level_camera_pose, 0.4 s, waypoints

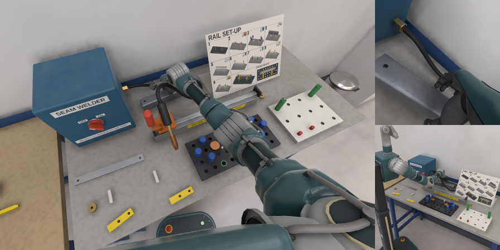R -97 657 576, 1 100 0, -48 0 88, 66, tips 15 7 124, 24 87 126, 6 88 126, -10 40 66, -22 39 60. Base. Head -9 59. Camera 701, 0 86 51, 100 0 0
R476664394501600500452500588066t500500500i500500500m500500500r500500500l500500500 B500500500 E500500

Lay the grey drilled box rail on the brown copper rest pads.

R476664394501600500452500588051t500508500i500493500m500491500l501500499
